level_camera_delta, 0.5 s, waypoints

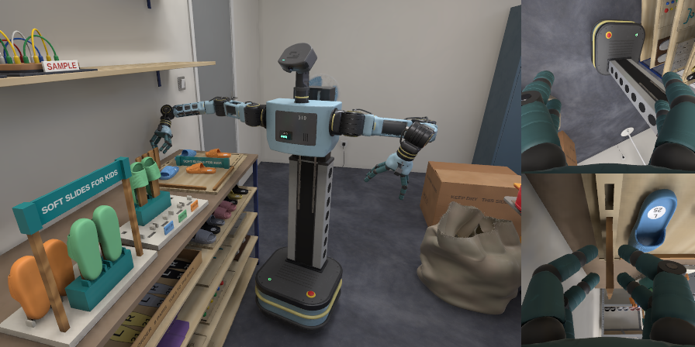R -545 473 1564, -13 79 -60, 98 0 -21, 20, tips 19 -18 131, 19 18 131, -19 19 131, -19 -18 131. L 445 456 1022, -25 92 30, -84 -36 40, 112, tips 19 66 131, 19 -66 131, -19 -66 131, -19 66 131. Base. Camera 594, -1 37 93, 100 2 0

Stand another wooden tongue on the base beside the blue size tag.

R495541464t500500500i500500500m500500500r500500500 L500500500 B500500500
